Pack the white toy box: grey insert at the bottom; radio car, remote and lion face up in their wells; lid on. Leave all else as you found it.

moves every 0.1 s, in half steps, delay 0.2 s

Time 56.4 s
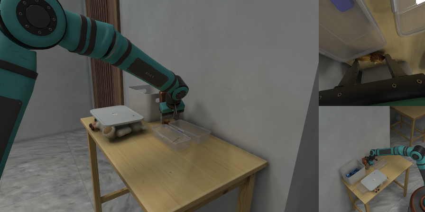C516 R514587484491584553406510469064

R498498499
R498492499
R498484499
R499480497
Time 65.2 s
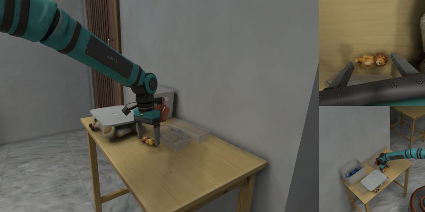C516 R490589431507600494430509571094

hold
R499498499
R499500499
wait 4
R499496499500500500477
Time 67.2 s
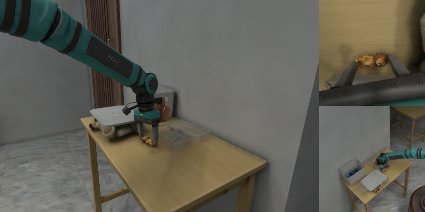C516 R490589431506600494430509571076

R497398514500502500500
R496376530499504499500
R498370557499506499500
R497374578499506499500
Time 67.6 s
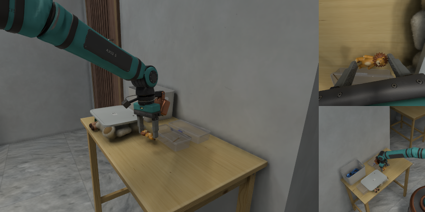C516 R490580432506600494431509571076

R495388598500508500500
R493400613500508500500
R490412624500510500500
R487422631499510499500
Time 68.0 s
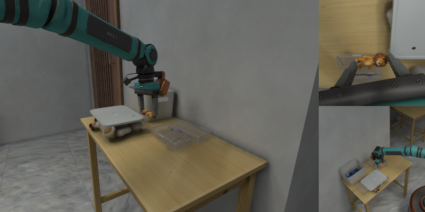C516 R490562444506600493433509574076

R488432635498510499500
R486440640498508499500
R488448643501508498500
R487460646501508498500
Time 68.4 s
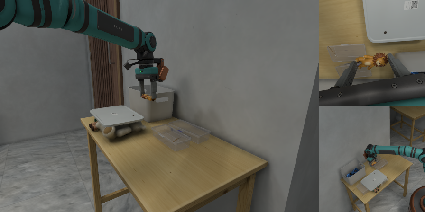C516 R488550464506599492437511577076

R490476648501510498500
R491494645498510499500
R494520628498510499500
R497544606498508499500
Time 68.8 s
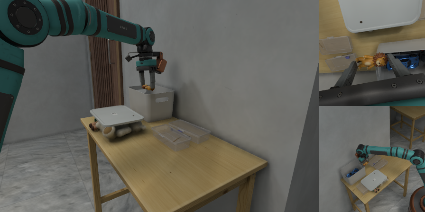C516 R487544487507599491441511580076

R500576576500508500500
R500602549
R500622524501504498500
R501630506501504498500
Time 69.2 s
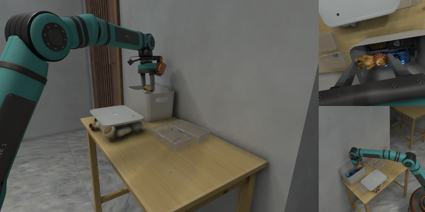C516 R487551504507599490445512582076

R499620497
R499598494
R499562494
R498532496
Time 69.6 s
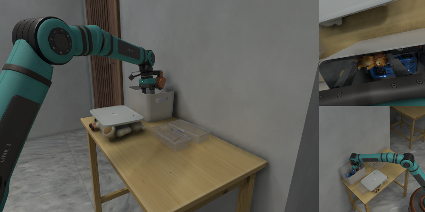C516 R487571505507599490446512583076

hold
hold
hold
hold
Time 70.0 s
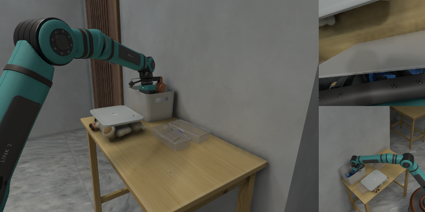C516 R487577505507599490446512584076

R498506499501500498500
R498516499502498497500
R498526499
R498530499502498497500
R498528499
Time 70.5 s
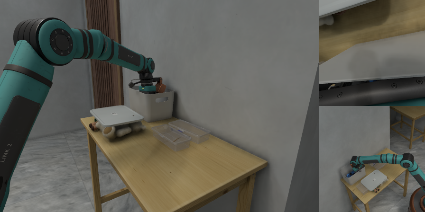C516 R487579505508599490446512583076

R498526499
hold
hold
R499500497
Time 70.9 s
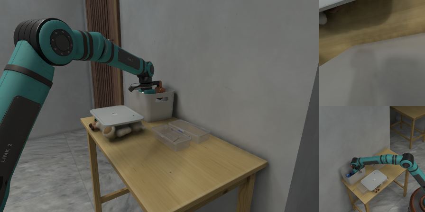C516 R487584505509599491446512583076

hold
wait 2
R498496499502500501510
R498496499502500501507
hold
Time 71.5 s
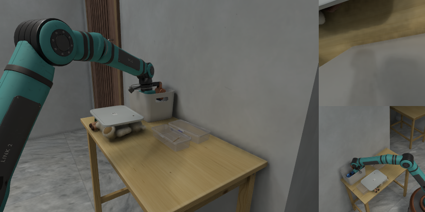C516 R487585505509599491446512583076

hold
R498494499
R498484499
R498474499
